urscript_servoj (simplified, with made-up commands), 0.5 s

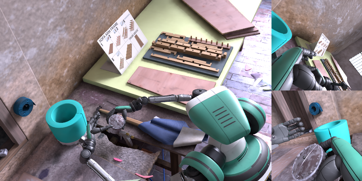R joints 98 7 -71 58 121 -23 7, 703 211 140, -18 90 -40, 90 32 30, 76, tips 15 -13 122, 24 76 129, 4 79 126, -20 79 124, -38 74 112. L joints 81 56 -33 69 142 -63 21, 679 279 257, -13 -99 0, -99 13 0, 96, tips 15 12 123, 21 -106 124, 4 -106 125, -12 -107 122, -28 -104 102. Torso joints 60. Base. Camera -199 782 1445, 53 -46 -71, -74 -67 -12
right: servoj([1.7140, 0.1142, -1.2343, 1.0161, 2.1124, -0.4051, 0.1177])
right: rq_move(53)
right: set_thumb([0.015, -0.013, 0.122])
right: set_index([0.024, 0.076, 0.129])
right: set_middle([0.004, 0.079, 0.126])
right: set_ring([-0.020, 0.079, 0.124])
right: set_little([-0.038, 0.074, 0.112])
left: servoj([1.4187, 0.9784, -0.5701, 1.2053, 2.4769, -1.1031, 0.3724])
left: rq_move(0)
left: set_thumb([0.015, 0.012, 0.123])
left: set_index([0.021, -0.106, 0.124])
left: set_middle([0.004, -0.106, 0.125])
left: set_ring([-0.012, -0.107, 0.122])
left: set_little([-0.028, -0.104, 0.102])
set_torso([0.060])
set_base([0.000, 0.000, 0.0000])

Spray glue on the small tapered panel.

right: servoj([1.9735, 0.1004, -1.3030, 0.9617, 2.1369, -0.4832, 0.3584])
right: rq_move(93)
right: set_thumb([0.016, 0.014, 0.126])
right: set_index([0.023, 0.060, 0.127])
right: set_middle([0.004, 0.065, 0.122])
right: set_ring([-0.017, 0.063, 0.121])
right: set_little([-0.034, 0.059, 0.112])
left: servoj([1.4159, 0.9820, -0.5686, 1.2119, 2.4781, -1.1004, 0.3737])
set_base([0.000, 0.000, 0.0001])
